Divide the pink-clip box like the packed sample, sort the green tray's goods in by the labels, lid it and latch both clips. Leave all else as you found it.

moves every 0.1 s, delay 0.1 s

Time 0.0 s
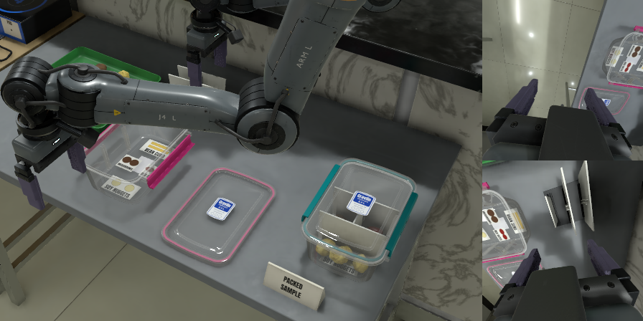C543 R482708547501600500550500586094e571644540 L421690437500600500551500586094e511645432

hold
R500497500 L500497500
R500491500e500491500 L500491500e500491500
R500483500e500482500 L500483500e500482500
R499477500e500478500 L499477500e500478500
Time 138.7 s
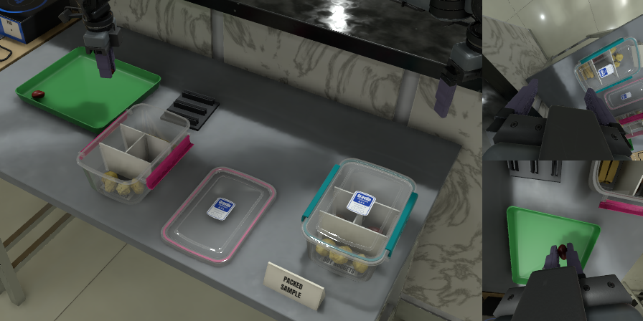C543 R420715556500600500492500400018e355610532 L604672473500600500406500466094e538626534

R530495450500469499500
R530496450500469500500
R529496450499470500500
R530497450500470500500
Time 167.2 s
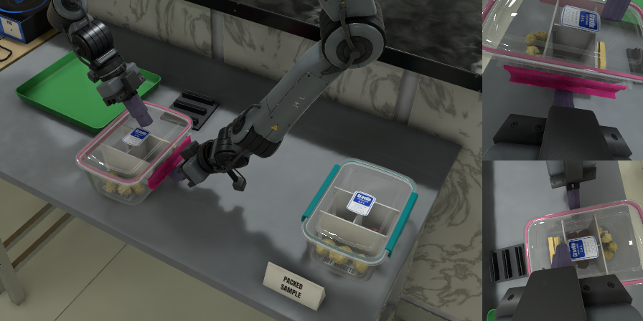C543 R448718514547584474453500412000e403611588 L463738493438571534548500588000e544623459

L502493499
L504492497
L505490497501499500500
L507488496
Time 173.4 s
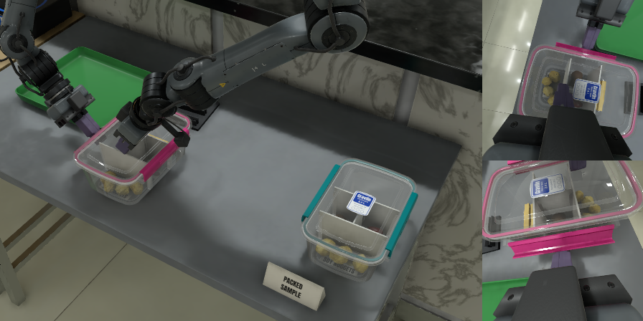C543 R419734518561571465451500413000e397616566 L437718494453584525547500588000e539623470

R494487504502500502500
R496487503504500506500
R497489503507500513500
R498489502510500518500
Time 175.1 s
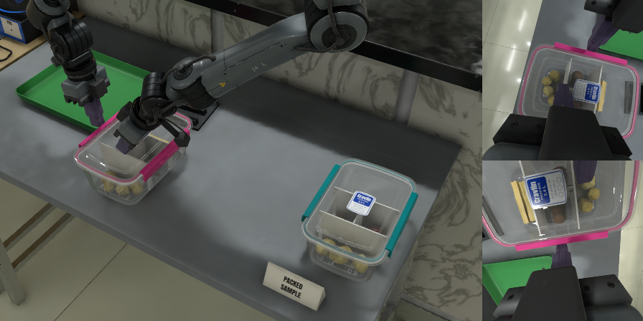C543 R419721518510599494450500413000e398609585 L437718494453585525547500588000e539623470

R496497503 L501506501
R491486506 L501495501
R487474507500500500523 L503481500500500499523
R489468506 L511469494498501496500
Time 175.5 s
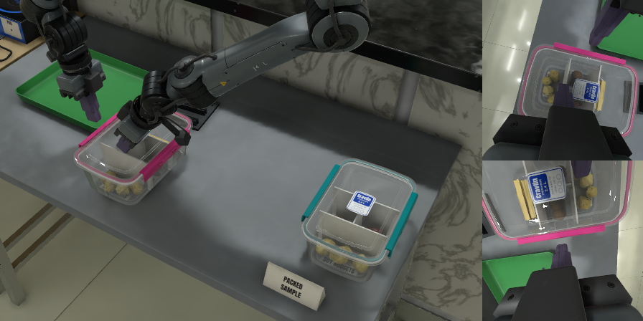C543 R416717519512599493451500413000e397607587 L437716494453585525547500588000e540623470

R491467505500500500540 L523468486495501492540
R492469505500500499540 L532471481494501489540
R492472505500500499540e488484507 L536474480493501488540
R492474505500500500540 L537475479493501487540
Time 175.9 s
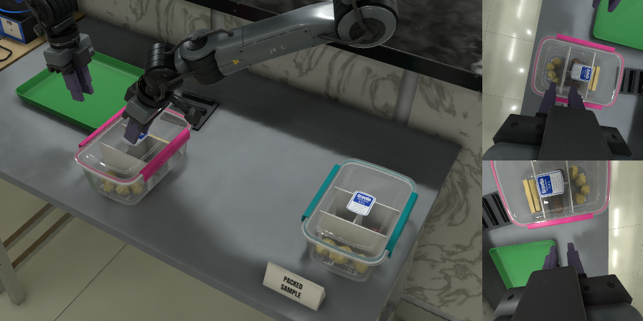C543 R412702521512599493450500413028e392599593 L448702488465592519548500588034e550619468

R493476504500500500540 L535476480493501488540
R495482503500500500540 L528482485495500490539
R496488501500500500530 L519489489497500493500
R498494502 L509495495
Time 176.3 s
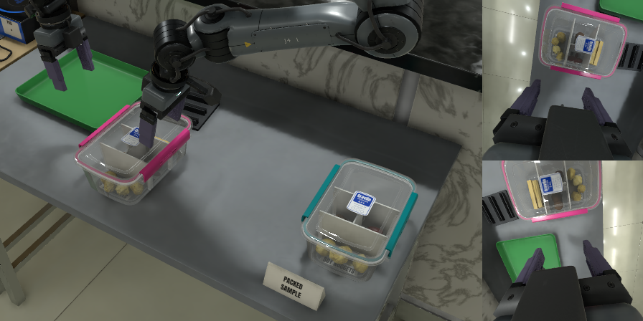C543 R410693523512599493450500413085e388593596 L462693480480597512549499587091e557617457

L502498498499500499500
L501500500
hold
hold
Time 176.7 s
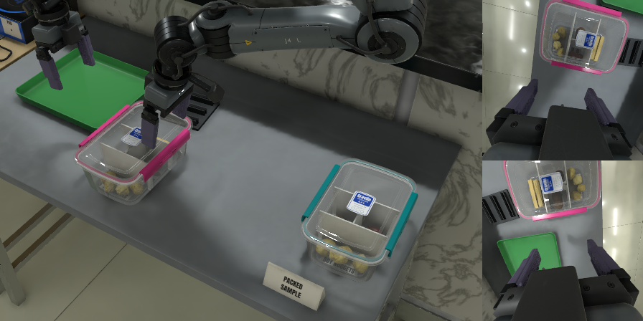C543 R409692523512599493450500413094e388592597 L463692479482598511549500587094e557617454

hold
L499501501
L498501501
hold
hold
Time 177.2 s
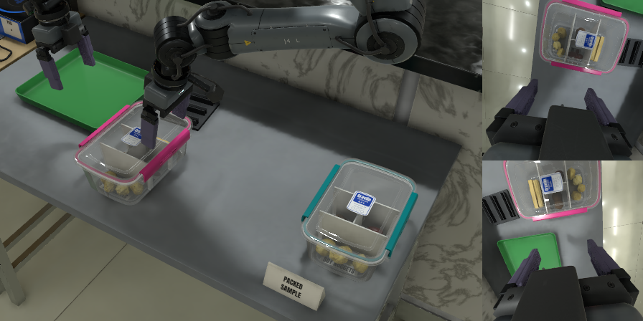C543 R409692523512599493450500413094e388592596 L463692480482598511549500587094e557617454

hold
hold
hold
hold
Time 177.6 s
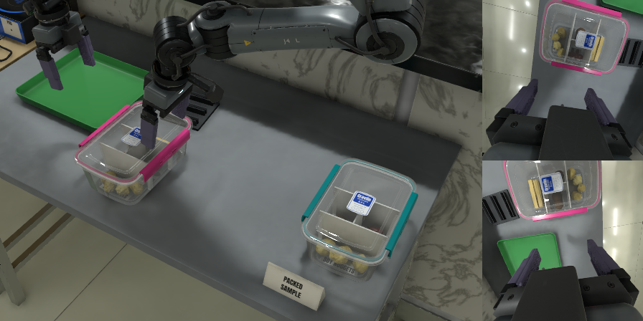C543 R409692523512599493450500413094e388592596 L463692480482598511549500587094e557617454

hold
hold
hold
hold
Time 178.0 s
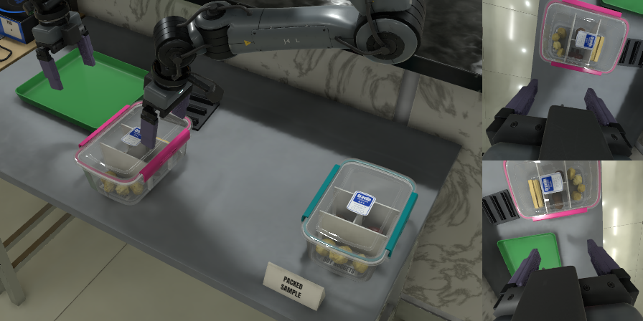C543 R409692523512599493450500413094e388592596 L463692480482598511549500587094e557617454

done
